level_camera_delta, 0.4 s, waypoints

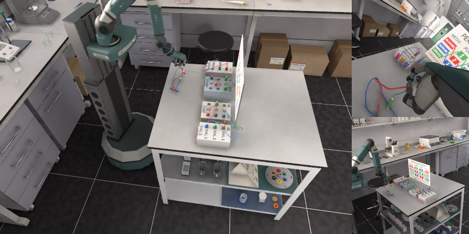R -17 1048 1337, 0 100 0, 100 0 -2, 0, tips 18 37 106, 23 48 107, 7 45 63. Base. Camera 1173, -4 76 65, 100 5 0

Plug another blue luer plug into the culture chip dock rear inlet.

R501500500500500500501t501506498i498496497m500500500 B500500499
